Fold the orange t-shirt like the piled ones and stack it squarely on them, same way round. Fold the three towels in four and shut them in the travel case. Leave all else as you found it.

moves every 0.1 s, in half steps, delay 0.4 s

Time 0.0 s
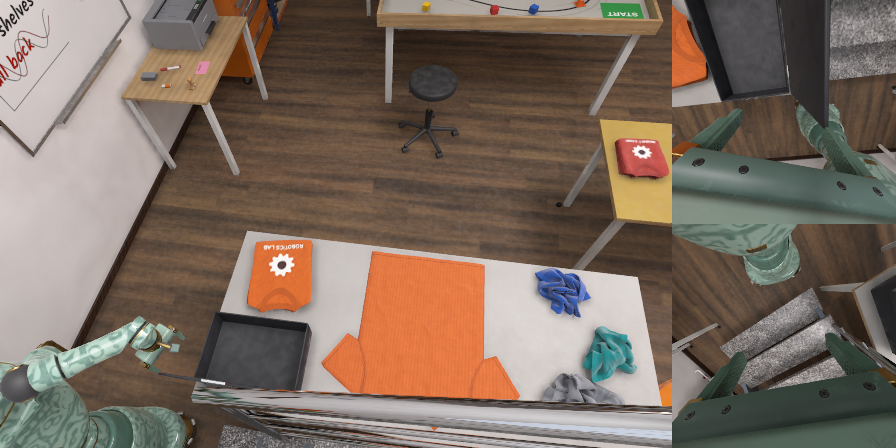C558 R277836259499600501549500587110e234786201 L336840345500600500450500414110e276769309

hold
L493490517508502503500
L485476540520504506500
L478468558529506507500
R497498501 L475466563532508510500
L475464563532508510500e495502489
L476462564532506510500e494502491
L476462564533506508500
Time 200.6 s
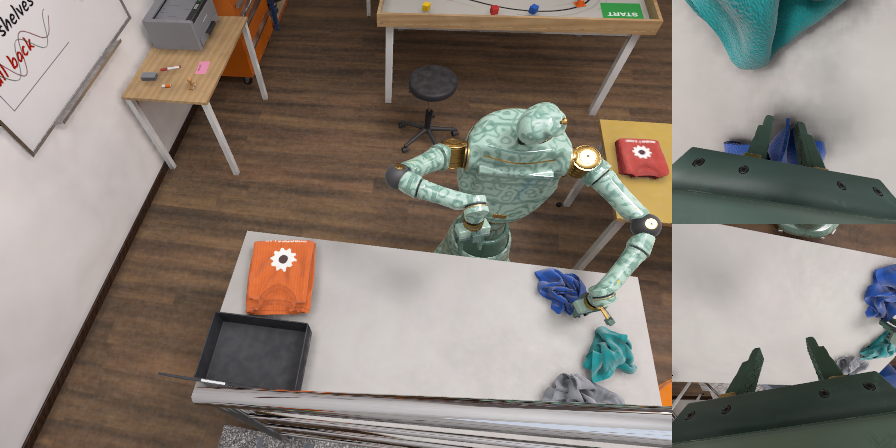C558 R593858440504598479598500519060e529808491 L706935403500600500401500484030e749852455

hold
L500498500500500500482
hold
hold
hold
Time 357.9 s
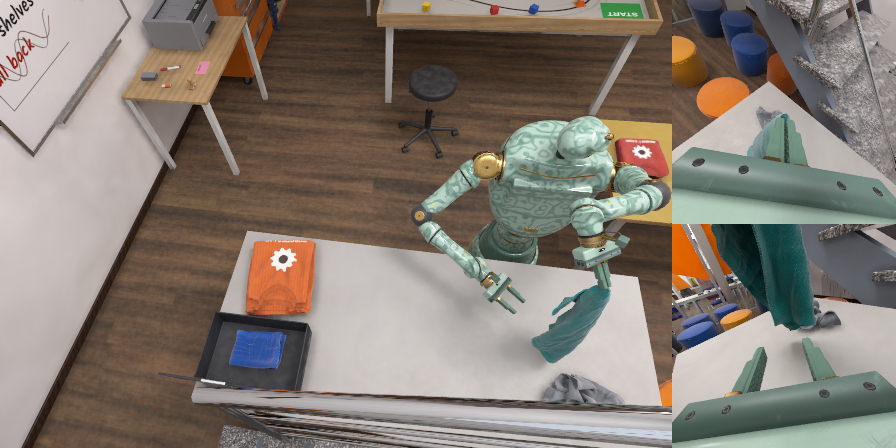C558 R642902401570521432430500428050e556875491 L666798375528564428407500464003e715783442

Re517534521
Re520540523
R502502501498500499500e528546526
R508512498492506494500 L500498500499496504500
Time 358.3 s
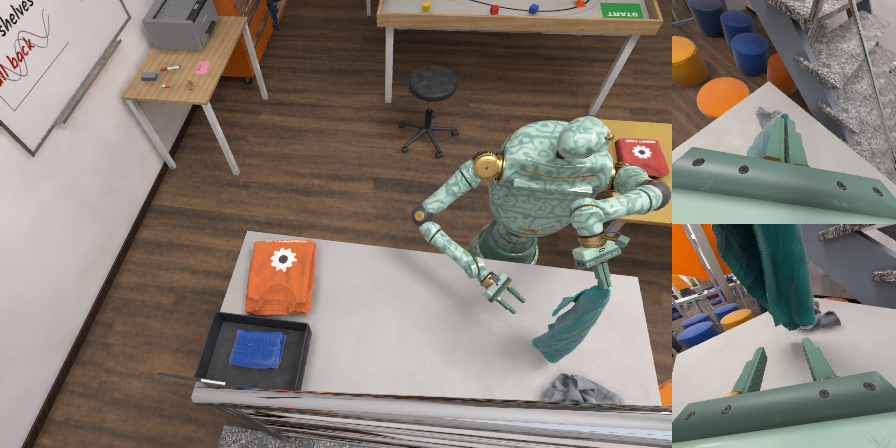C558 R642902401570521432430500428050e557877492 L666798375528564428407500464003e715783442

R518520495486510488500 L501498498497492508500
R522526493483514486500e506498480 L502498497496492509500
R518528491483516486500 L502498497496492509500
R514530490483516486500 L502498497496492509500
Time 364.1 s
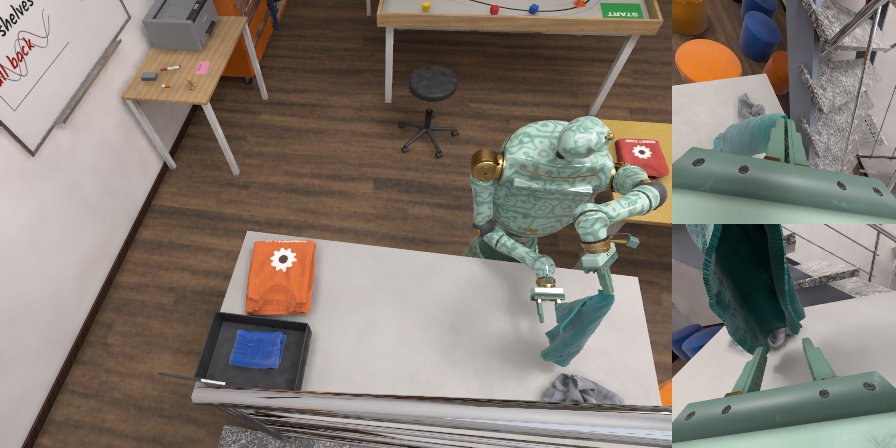C558 R668907387495521402400500505050e625908495 L666797370527564429428465440003e713783442

hold
hold
hold
hold
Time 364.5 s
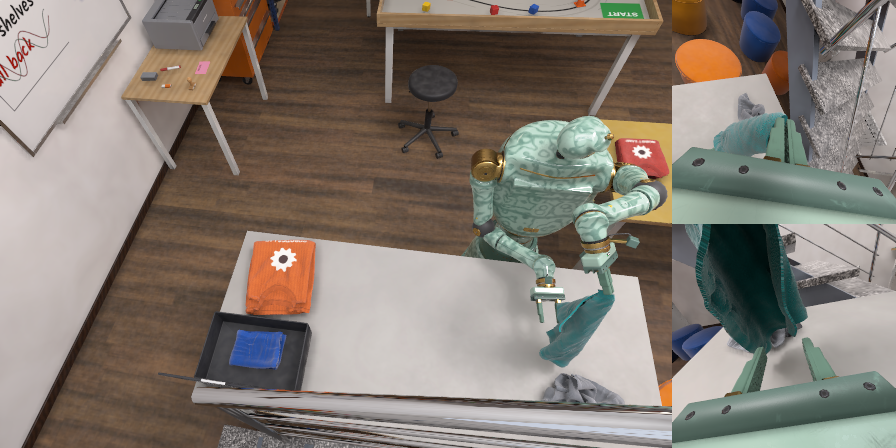C558 R668907387495521402400500505050e625908495 L666797370527564429428465440003e713783442

R491498489496500499496
R481498478492500502500
R475498473490500501500
R476498474492500502500
R485498473494500501500
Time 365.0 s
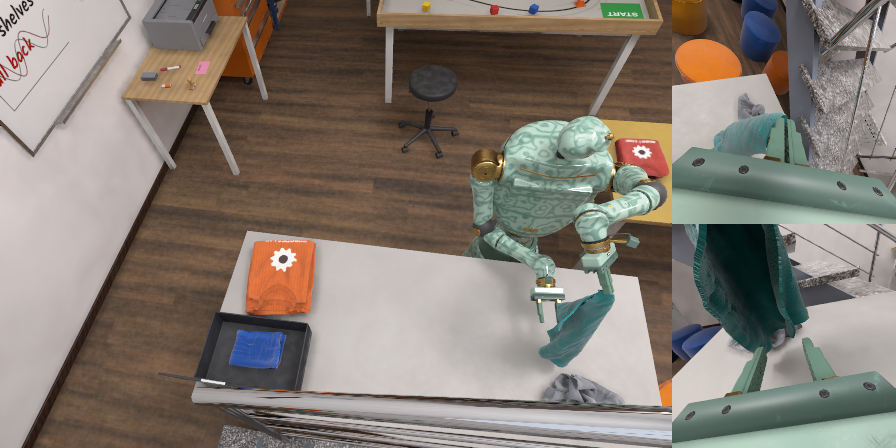C558 R668907386495521402400500505050e625908495 L666797370527564429428465440003e713783442

R494502469
R498504470
R500504471
R498504470
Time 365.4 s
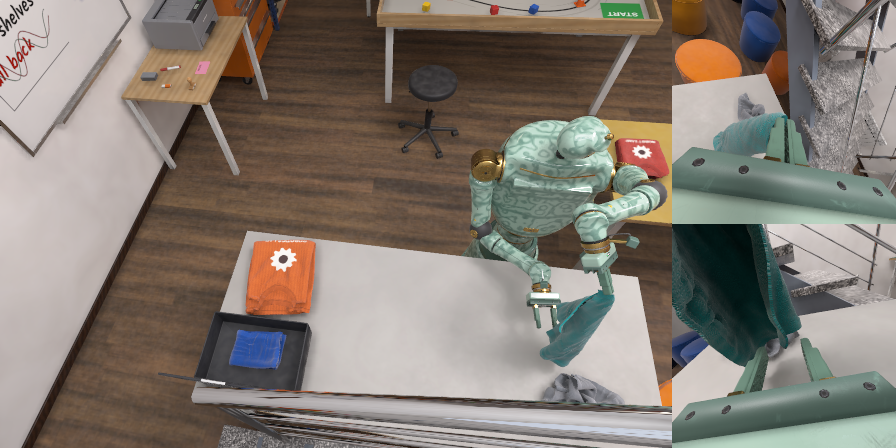C558 R663907381494514401400499506046e621907491 L666797370527564429428465440003e713783442

R499502473
R498500484
hold
R500500500
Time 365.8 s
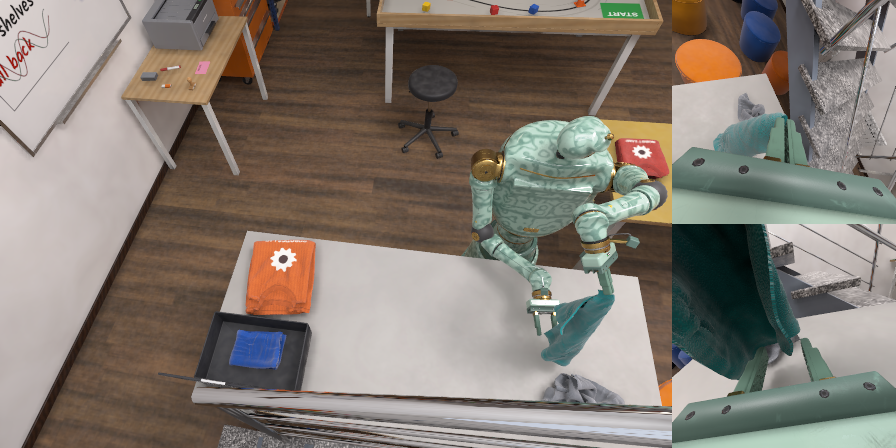C558 R662908374494514401400499506046e621905486 L666797370527564429428465440003e713783442

hold
hold
R496494502500500500476
R492492502500500500460
R493492500500500500468
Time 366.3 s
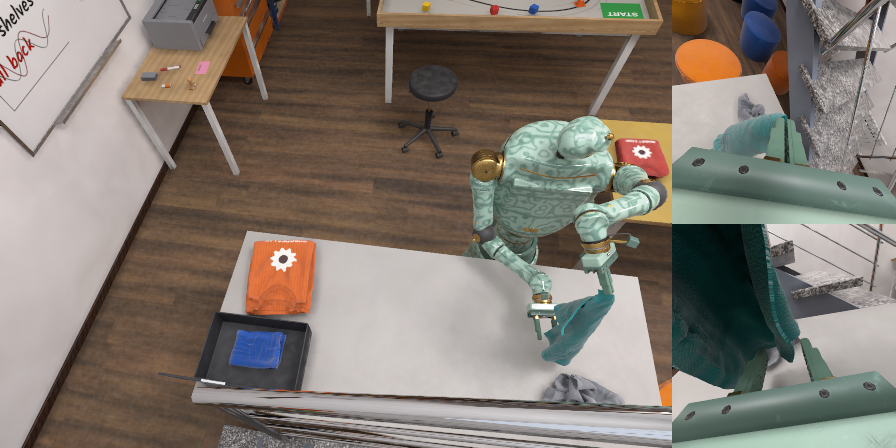C558 R662908371494514401400499506046e622903483 L666797370527564429428465440003e713783442

R497494501
hold
R499500502
hold
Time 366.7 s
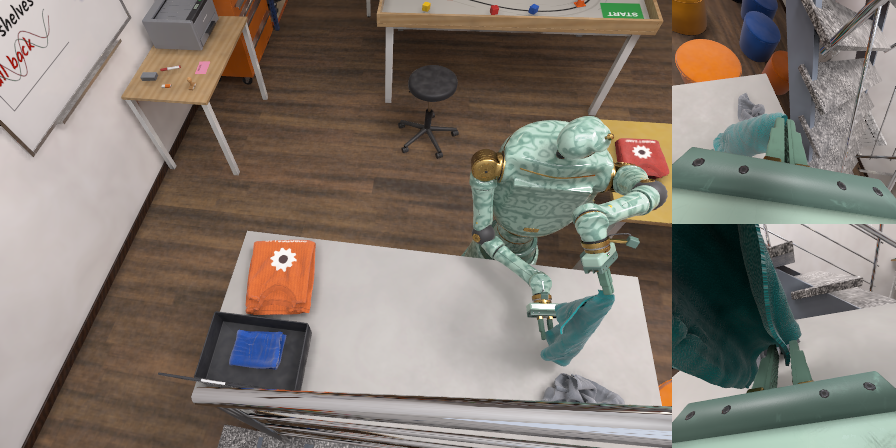C558 R661908371494514401400499506004e621903483 L666797370527564429428465440003e713783442

hold
hold
hold
hold
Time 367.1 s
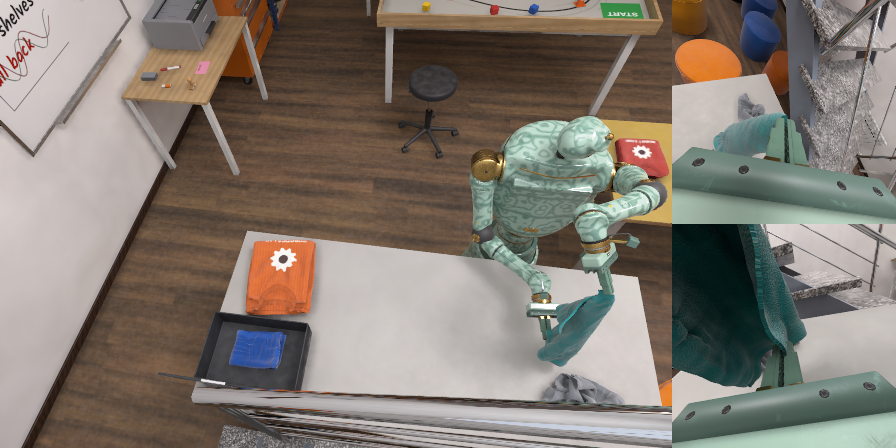C558 R661907371494514401400499506003e621903483 L666797370527564429428465440003e713783442

hold
hold
hold
hold
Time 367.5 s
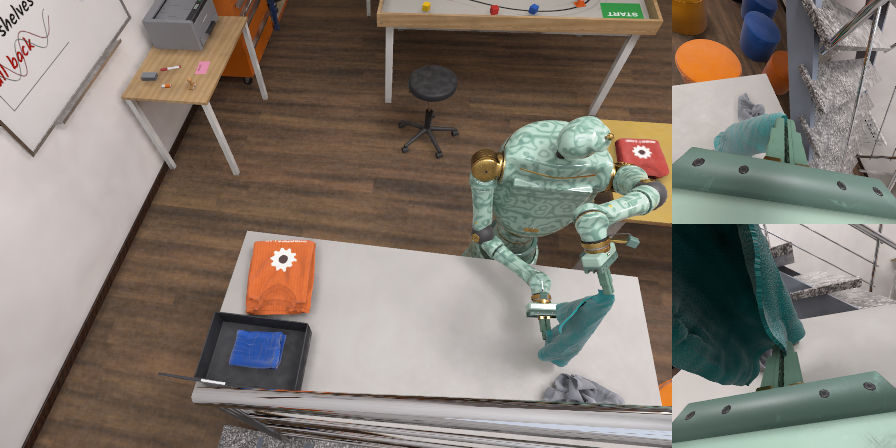C558 R661907371494514401400499506003e621903483 L666797370527564429428465440003e713783442

hold
hold
hold
hold
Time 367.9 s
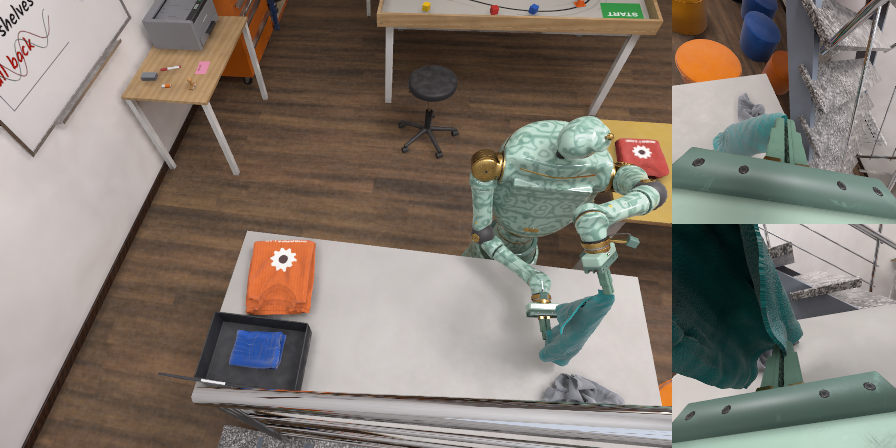C558 R661907371494514401400499506003e621903483 L666797370527564429428465440003e713783442

hold
hold
hold
hold
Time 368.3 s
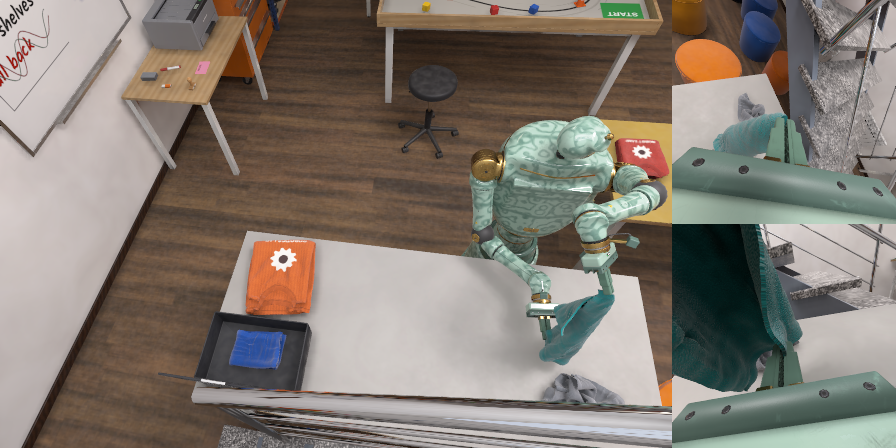C558 R661907371494514401400499506003e621903483 L666797370527564429428465440003e713783442

hold
hold
hold
hold
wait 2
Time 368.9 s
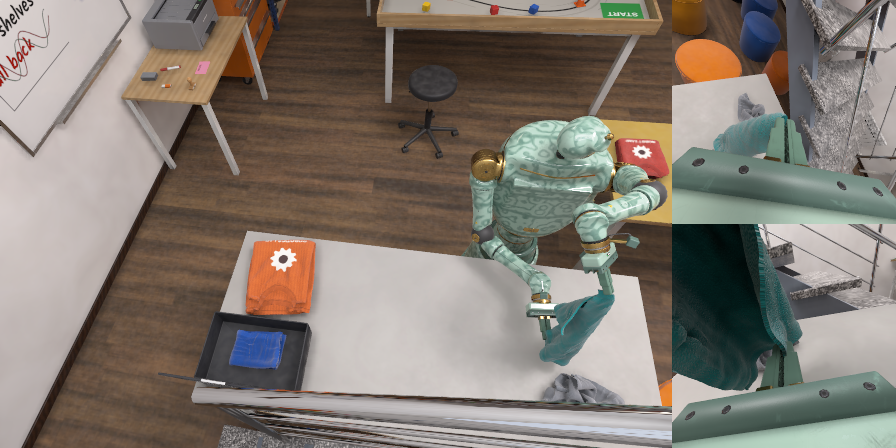C558 R661907371494514401400499506003e621903483 L666797370527564429428465440003e713783442

hold
hold
hold
hold
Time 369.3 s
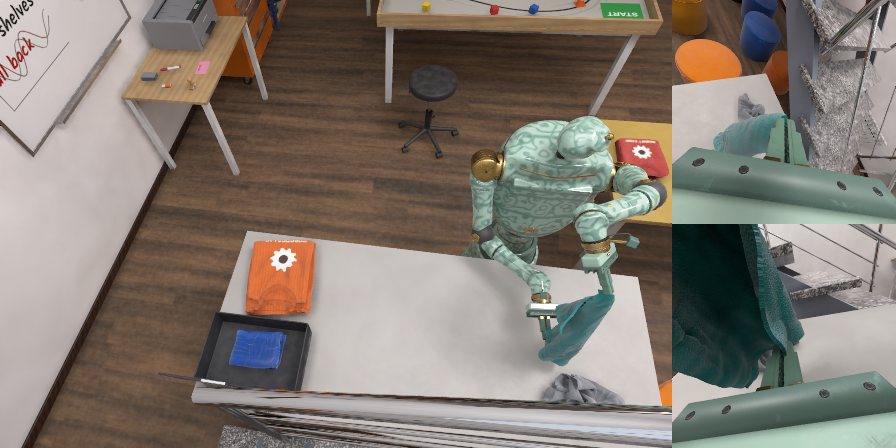C558 R661907371494514401400499506003e621903483 L666797370527564429428465440003e713783442

hold
R492494509500490500500 L506504506501500510500
R483490518498478499500 L513506509503502521500
R481488521498472499500 L517506511505504525500
R481488521498474499500 L517508511507504526500
R481488521498474499500 L518510509507504526500
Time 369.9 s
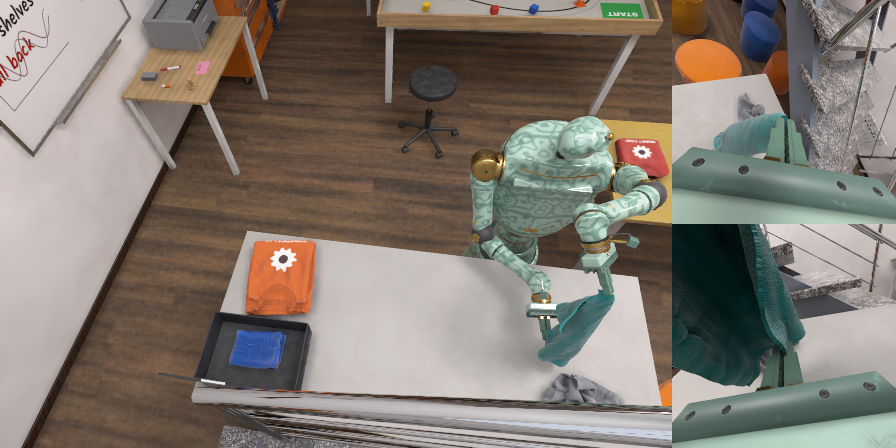C558 R661907371495514401400499505003e621903483 L666797370527565429428464440003e713783442

R481488521500472500500 L518508509507504526500
R481488521499472502500 L518508509505504525500
R479488520498474499500 L517508511505504525500
R481488521498474499500 L518508509505504525500
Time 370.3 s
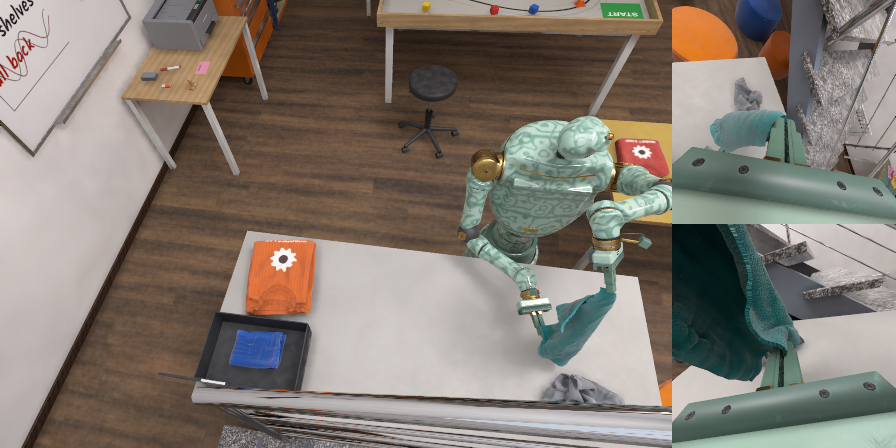C558 R657905375513513402401500487003e607904486 L670799372513571431434454441003e724781441

R482488519500472500500 L518508509507504526500
R482488519500472500500 L516508508507504526500
R479488520498472499500 L515508510505504525500
R481490521498474499500 L518510509505504525500
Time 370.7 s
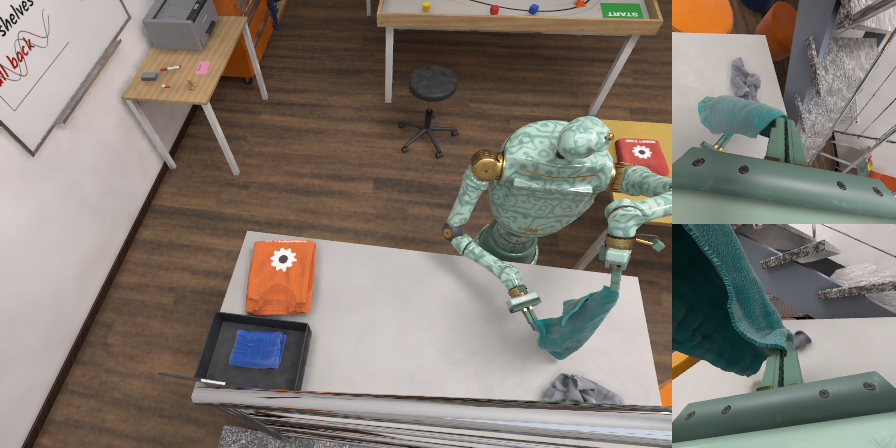C558 R652903380531513406405500469003e590900486 L673801374498574433441445441003e737782439

R481488521499474502500 L518508509505504525500
R481488521499472502500 L518508509505504525500
R481490521500472500500 L515508510505504525500
R481490521500472500500 L515508510507504526500
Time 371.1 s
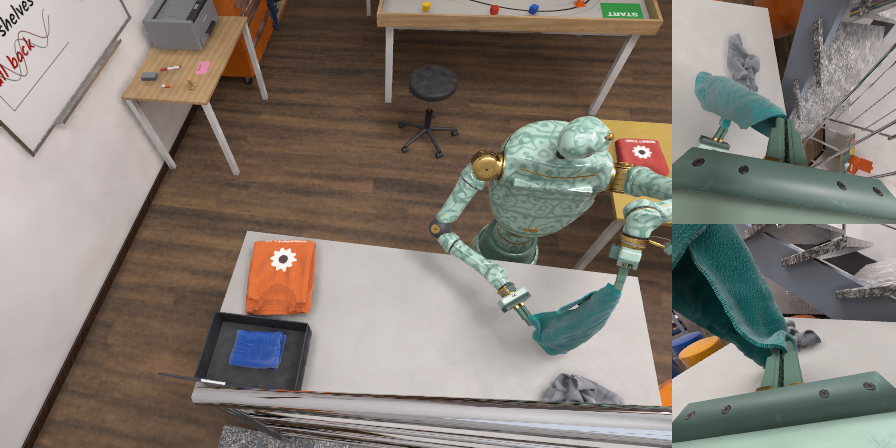C558 R649901383547512412412500453003e575892486 L676803376484575436449438440003e749785438

R479488520500474500500 L518510509508506524500
R474478524504476508500 L523518513510506521500
R469466528509478516500 L527524518515506517500
R465460530513480521500 L527530521519506515500
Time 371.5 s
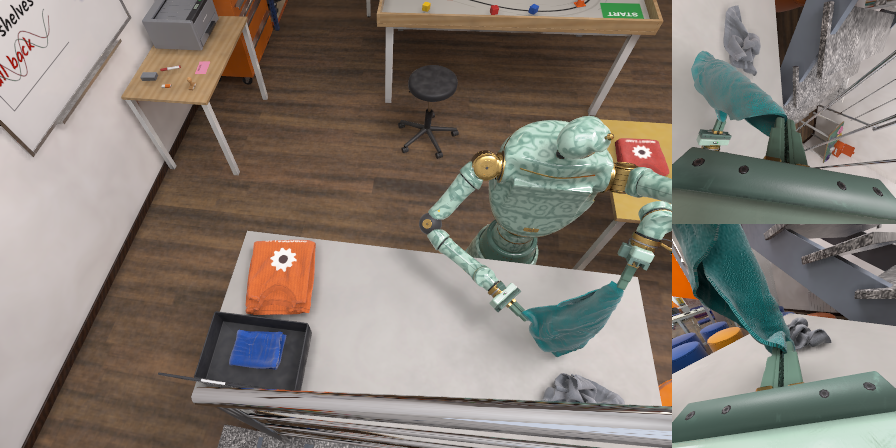C558 R644899388564512424424500435003e565882486 L680805378466573440460432439003e760791437

R464460531513482521500 L526532522520508516500
R463460530514482519500 L527530521520508516500
R464458531514480519500 L530530520520508513500
R465458530514480522500 L527530521520508513500
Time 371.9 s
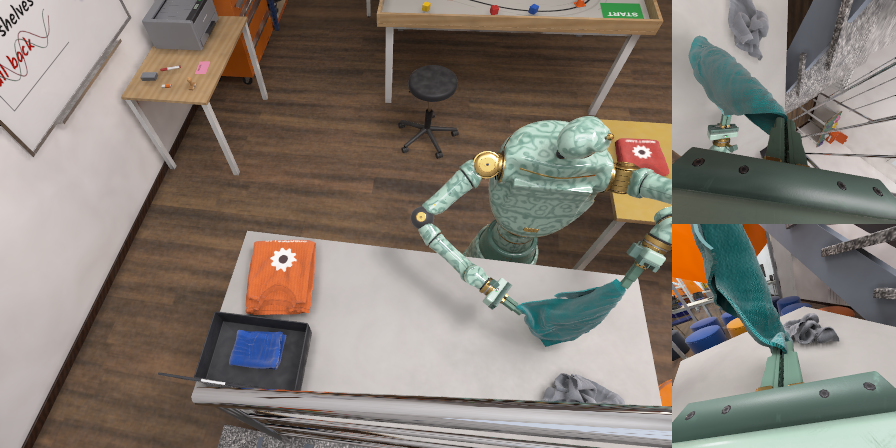C558 R638893393575519436435498424003e555867484 L685809381453572449468432434003e770797438

R465460530513482523500 L527530521520506516500
R464460529513482521500e502402508 L527530521520506516500
R463460530513482521500e503416509 L529532522519508515500
R464458529513480521500e505436511 L527530521519508515500
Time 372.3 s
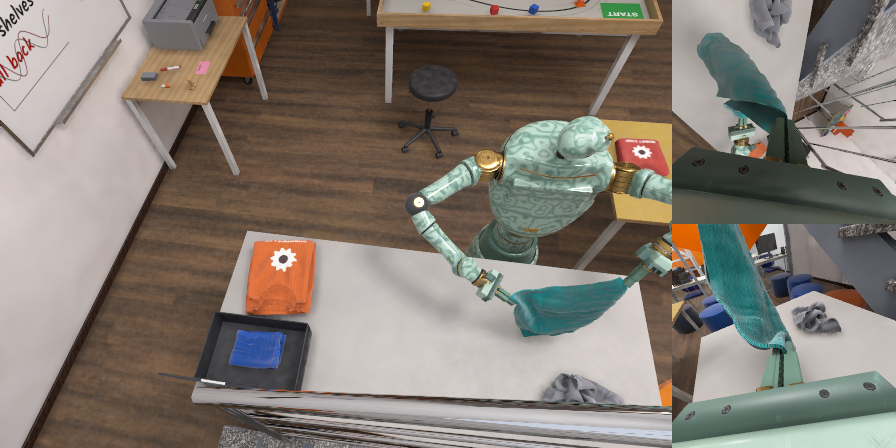C558 R630885399578535449446498416003e548842483 L691816385443573462471439427003e779805439

R465464530514480522500e504454512 L528534519520506513500
R470464523510484524500e503462514 L522534517519504511500
R475466519508490524500e504466512 L518538517520504506500
R477464516508492524500e504472508 L513536516518504505500
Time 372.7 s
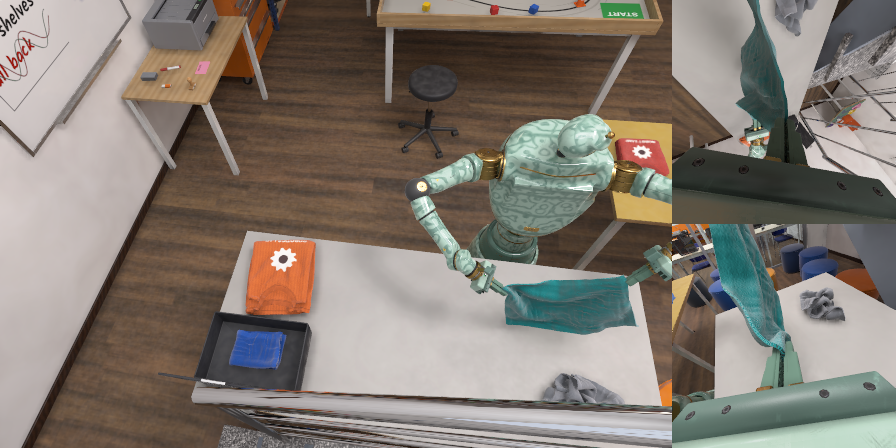C558 R622876406578550462457498410003e547822485 L697823389433570475473446420003e786811442

R477468516508492524500e506474506 L514542514518502505500
R477468516506492523500e506476506 L514542514518502505500
R477468516506490523500e507476504 L514540514519504503500
R476466518506490523500e506482502 L516540516519504503500
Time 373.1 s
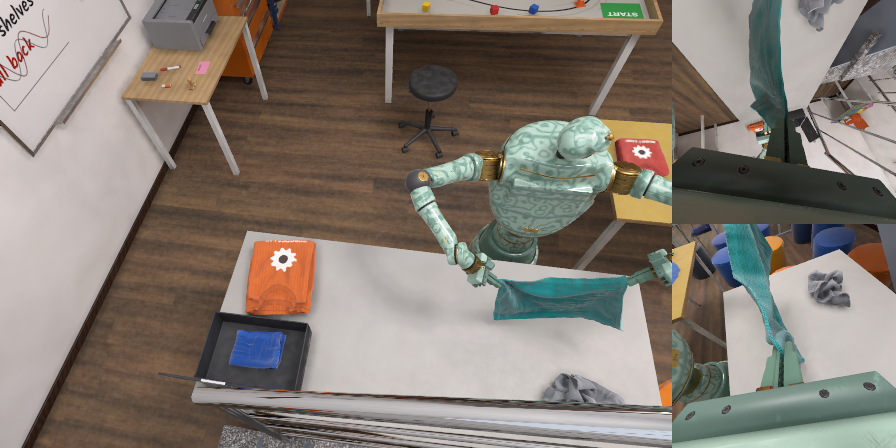C558 R616869410572564474466499406003e548814488 L701830392428568488474456414003e791818445

R476468518506492523500e506482502 L516540516518502505500
R476468518506492523500e508482498 L514540514518502505500
R479466517508492524500 L514540514517502504500
R479468517508492524500 L514540514518502502500
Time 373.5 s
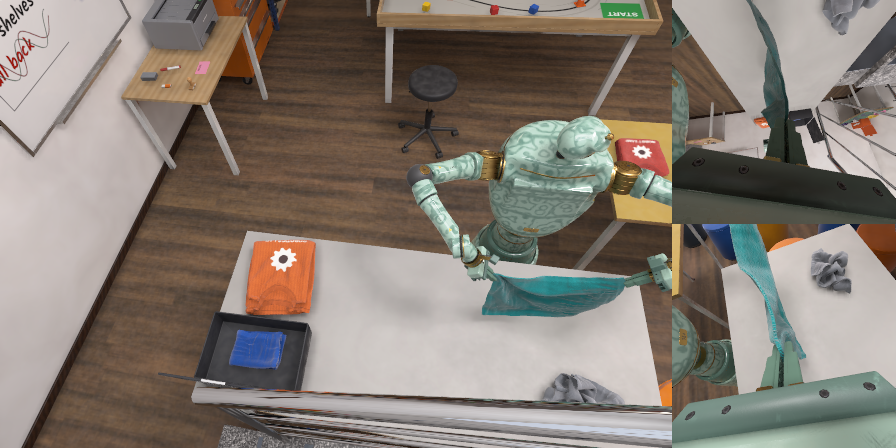C558 R611862414561577481472499404003e549809490 L704839395425566498473467409003e794823446

R479470517507492522500 L514536514517504504500
R485480512504494512500e506490499 L511524509512502503500
hold
hold
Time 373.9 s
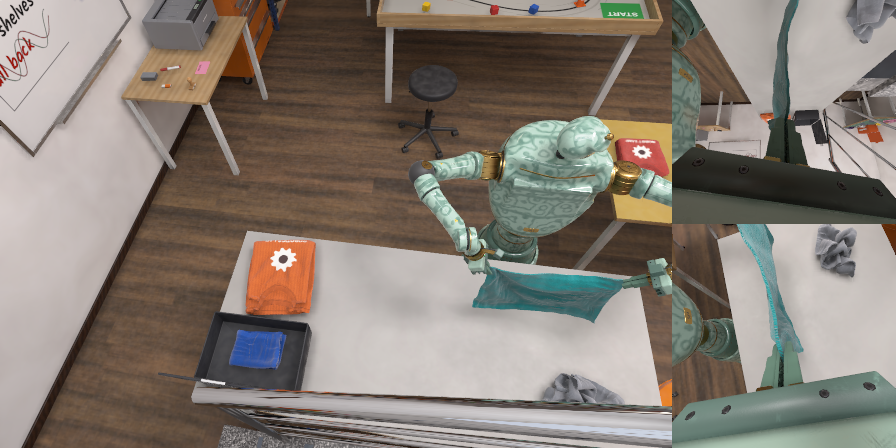C558 R606855417548587488477499403003e550805490 L707848398423564507473478406003e796827448

R500500500500500500500
R502498501
B500499500
L499498502 B499495500
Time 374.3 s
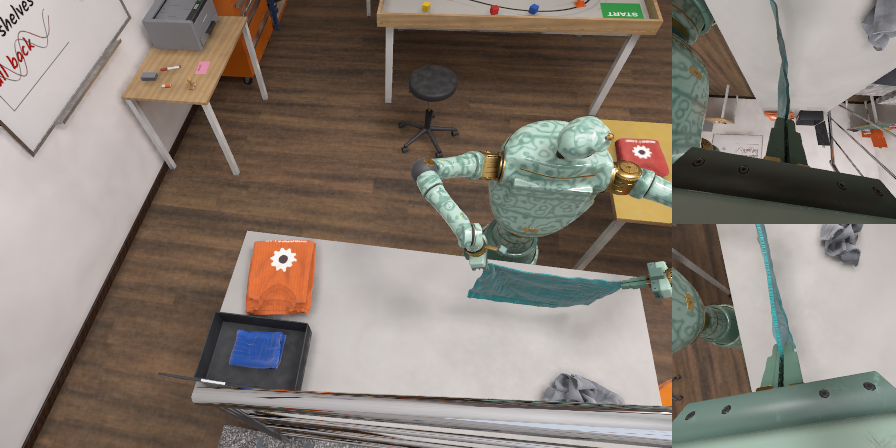C558 R604852419541591492481500402003e552801490 L709852399422561513472484405003e797829449

B499489500
B498483500
B498477499
B497472499
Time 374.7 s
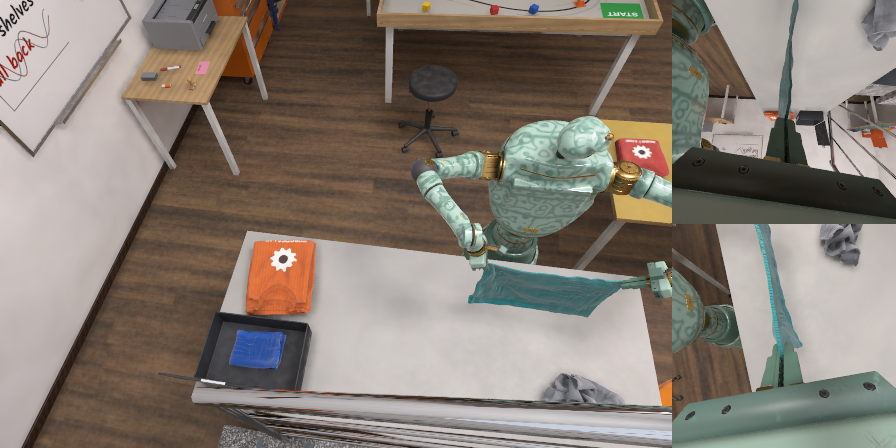C558 R604852419541591492480500402003e552801490 L709852399422562513472484405003e796829449

B496468499
B496463499
B495458499
B495454499
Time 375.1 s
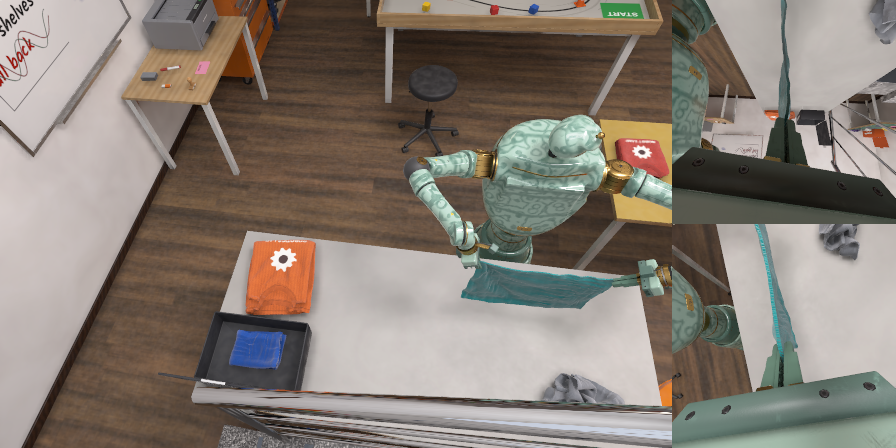C558 R596852422541591492480500402003e545801492 L701852401422561513472484405003e790829451

B494451499
B494448499
B494445499
B494443499
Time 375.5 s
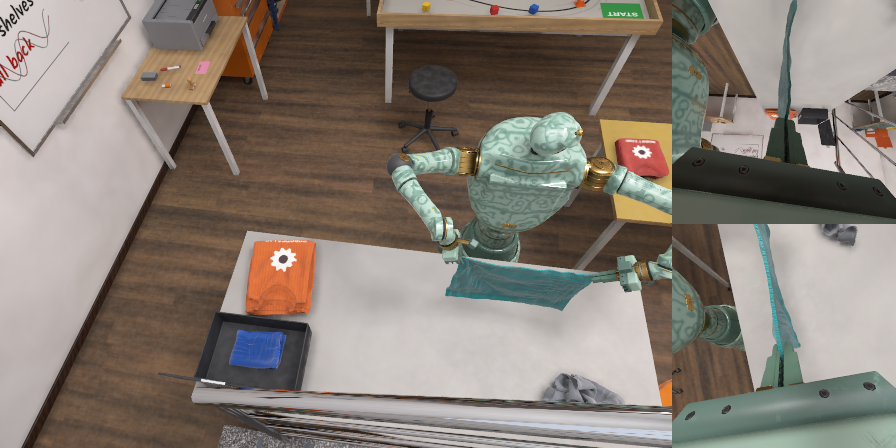C558 R580852427541591492480500402003e531801497 L685852406422562513472484405003e775829455

B494442499
B493441499
B493440499
B493439499
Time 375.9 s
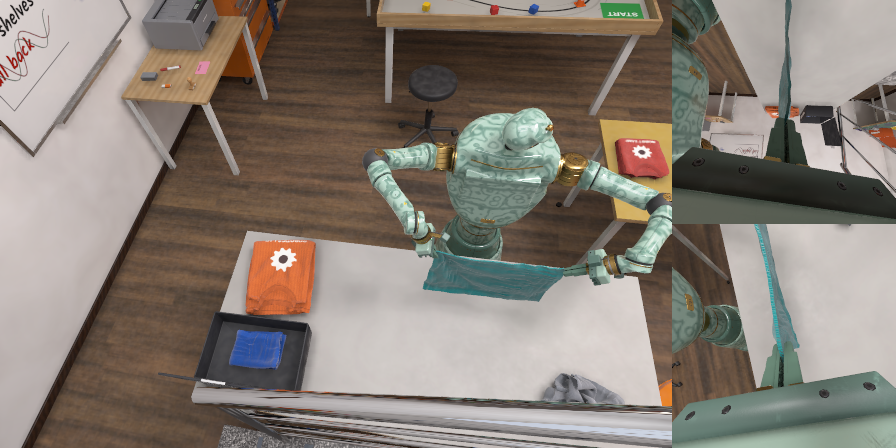C558 R558852434541591491480500402003e510801504 L663852413422562513471484405003e754829461

B493440499
B493441498
B494442498
B494444499
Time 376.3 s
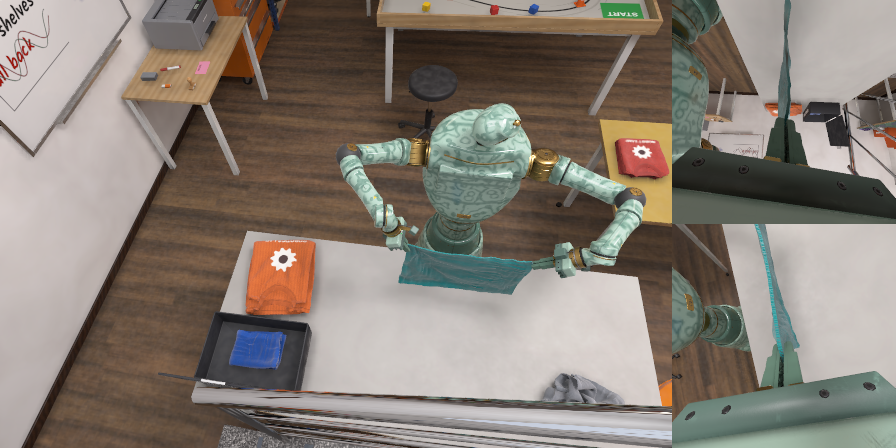C558 R534852442541591491479500402003e486801512 L639852421422562513471484406003e730829468

B494447499
B495451499
B495454499
L503500499 B495458499
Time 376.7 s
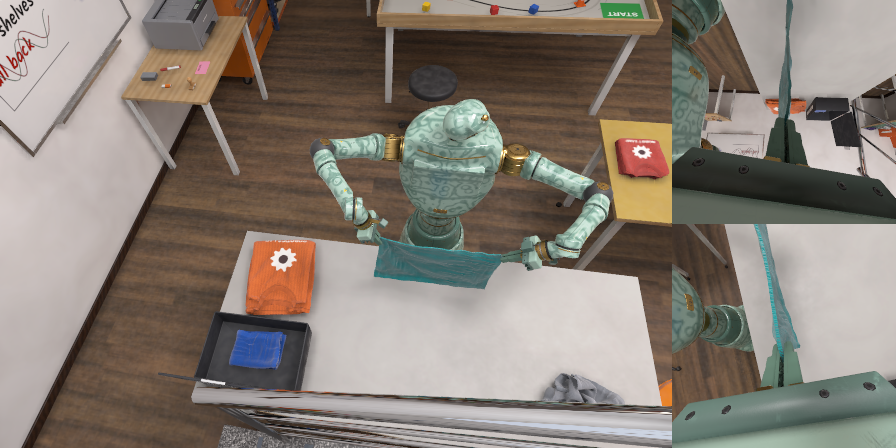C558 R509852450541591491479500402003e461801521 L614852428422562514471484406003e705829476

B496462499
B497467499
B497472500
B497477500
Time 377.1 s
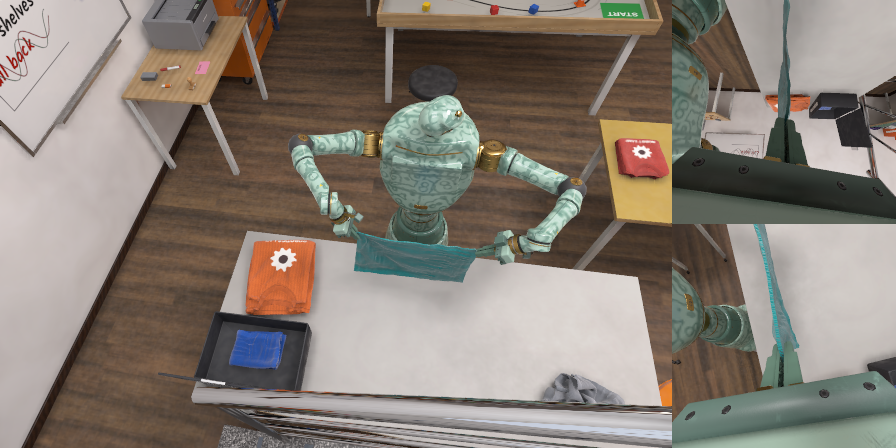C558 R489852456541591491479500402003e441801528 L594852434422562514471484406003e685829482

B498482500
B498487499
hold
hold
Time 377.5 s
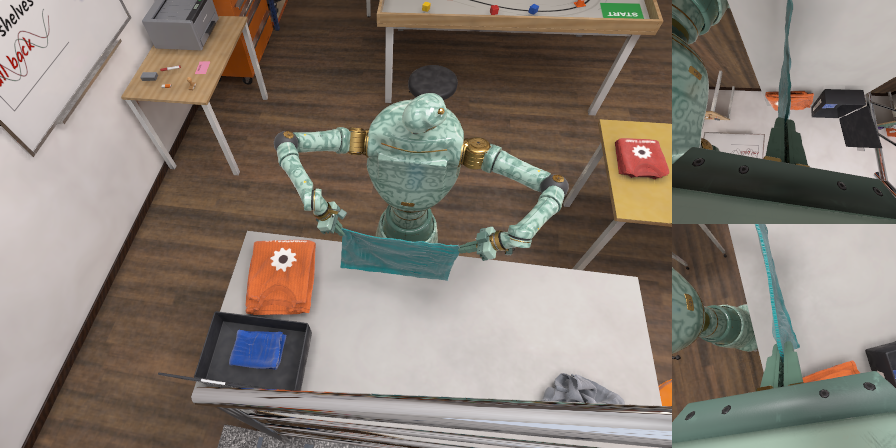C558 R476852461541591491478500402003e427801532 L581852438423562514470484406003e671829486

hold
hold
hold
hold
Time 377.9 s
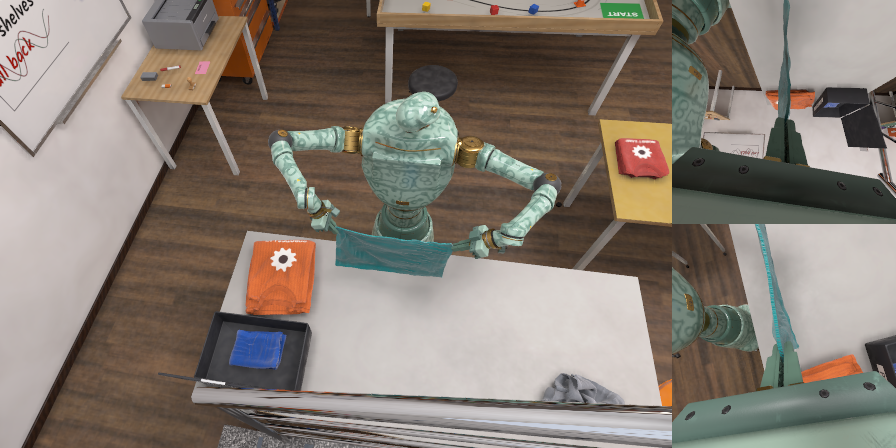C558 R472852462541591491478500402003e422801534 L576852440423562514470484406003e665829488

hold
hold
hold
hold
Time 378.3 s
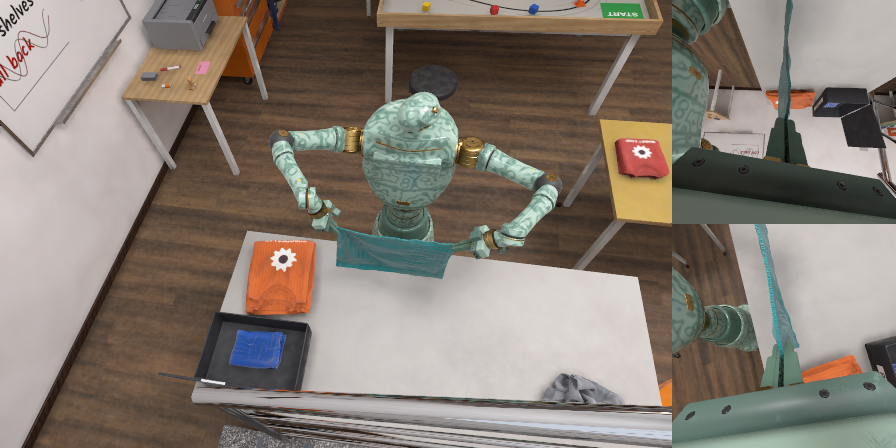C558 R472852462541591491478500402003e422801534 L577852440423562514470484406003e665829488

hold
hold
hold
hold
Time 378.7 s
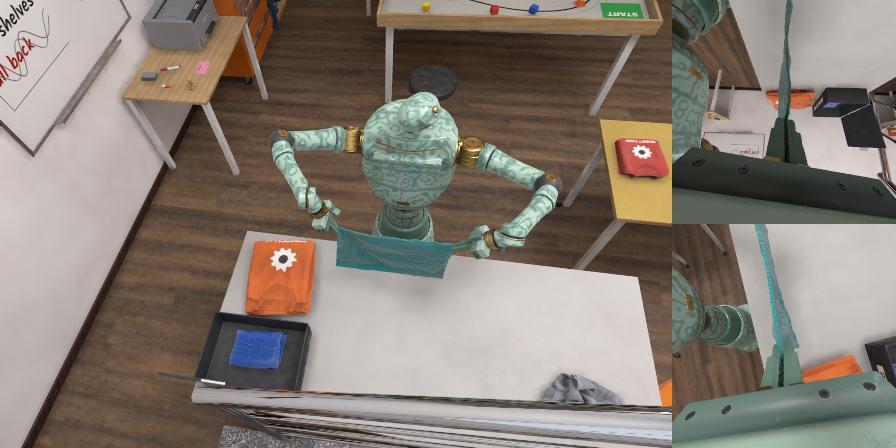C558 R472852462541591491478500402003e422801534 L577852440422562514470484406003e665829488

hold
hold
hold
hold
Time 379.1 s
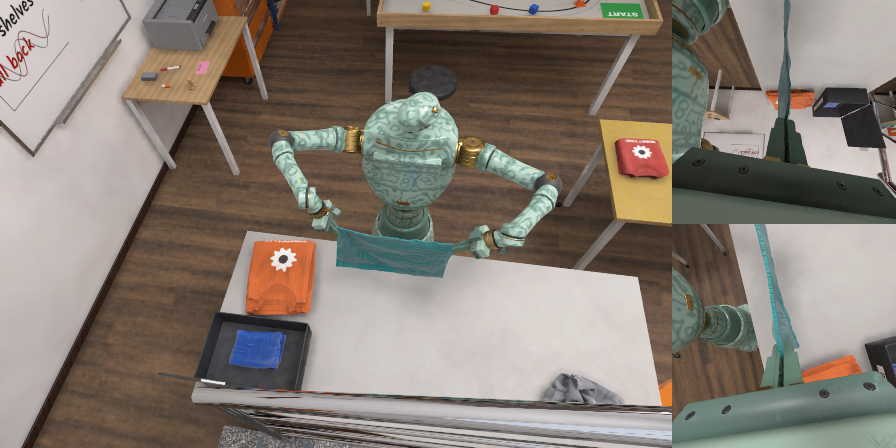C558 R472852462541591491478500402003e422801534 L577852440422562514470484406003e665829488

hold
R503514517 L504514519503498499500
R505532532500498500500 L507530536505496496500
R506538541 L509538544505496496500
R506538538500496500500e477536520 L509536544507496497500
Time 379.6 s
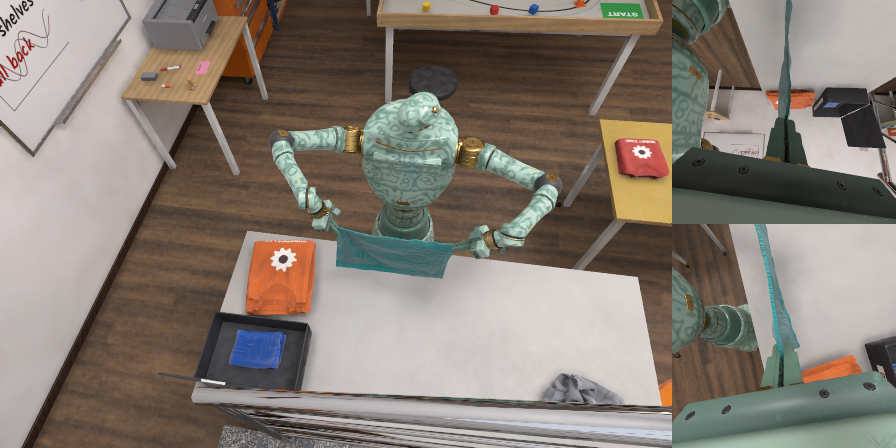C558 R472852462541591491478500402003e422801534 L577852440422562514470484406003e665829488

R506538538e478534522 L507538543507496497500
R504540537 L508536542506496494500
R506538538500498500500 L509536544506496494500
R505538535500496500500 L508536542507496497500
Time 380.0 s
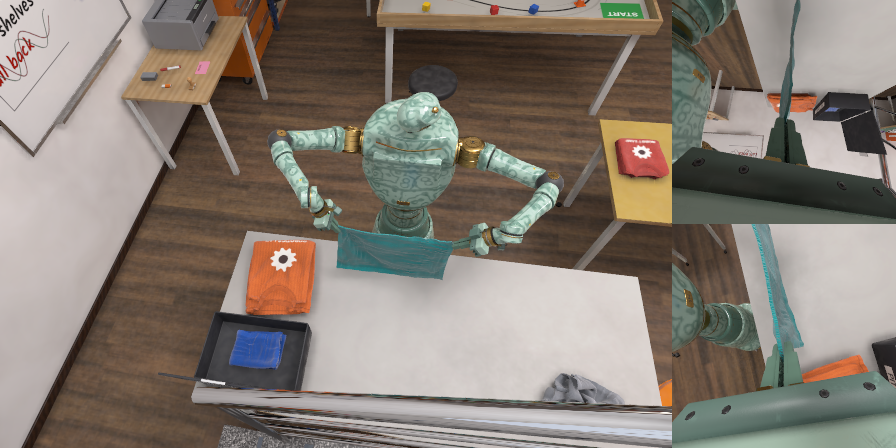C558 R473857467541591491479500402003e419804538 L578857446423563514472487405003e669831492

R503534521 L506534523
R499532504 L502534504
R499532494 L499532494
R498530492e497520491 L498530492501500498500
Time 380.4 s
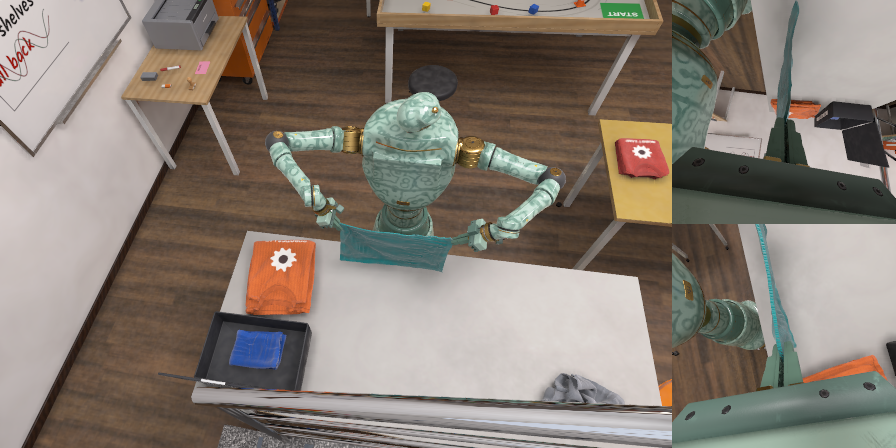C558 R474865474541591491480500402003e415810542 L579864453424564514475491404003e673833498

R497526483e500520483 L498526484499500497500
R495522475 L497524476499500497500
R494522469 L494522469499500497500
R494522469 L494520469499500497500
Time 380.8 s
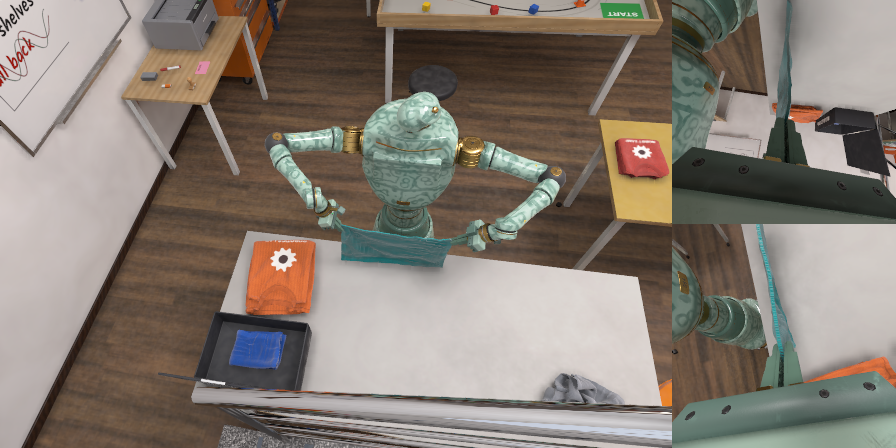C558 R475873477541591492481500402003e414813543 L580872457424564514476493403003e674835500

R496520471 L494520469499498497500
R496520471 L496520471501498496500
R494522469 L495522468
R492524466 L493526464499500497500
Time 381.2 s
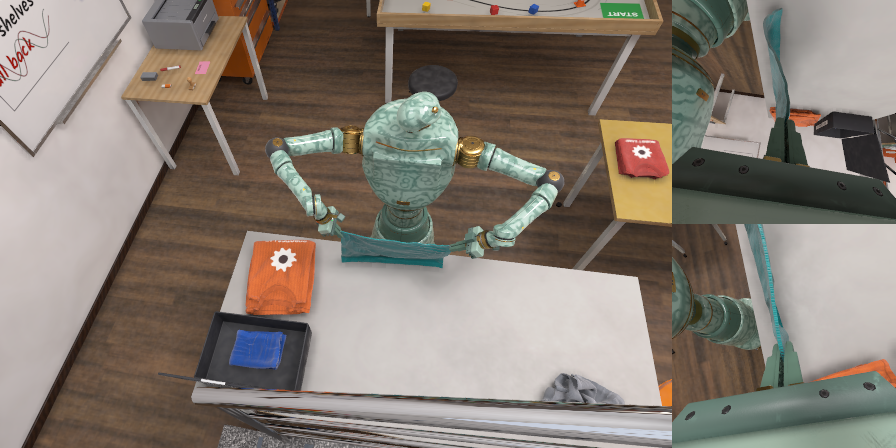C558 R474879472541591492482500402003e415816538 L579878452426565515475493403003e671836496

R491524463 L494526462498500496500
R492524461 L496526463
R493524464 L495524465
R493526464 L493526464499500497500
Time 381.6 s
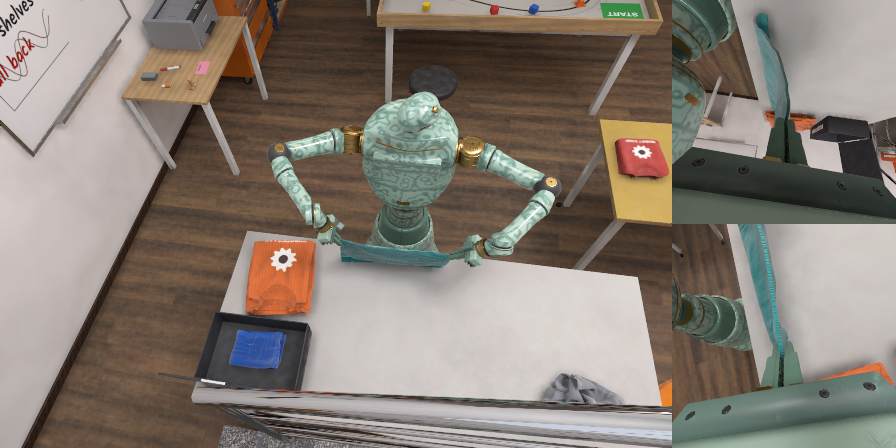C558 R473883466541591492481500402003e416818532 L578882446427567514476494403003e668837491

R493526464 L494526462e473504472
R493526464 L494524462499498497500
R493524464 L495522465499498497500
R493522467 L493524467
